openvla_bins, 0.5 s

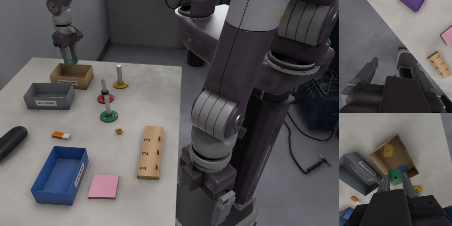R -409 -221 1100, -2 78 63, 44 -55 71, 35. L 63 172 531, -4 77 64, -56 -54 62, 94. Base. Camera 1465, 4 -77 -64

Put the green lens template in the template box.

121 133 140 129 128 128 74 128 128 128 128 128 128 255 128 128 128
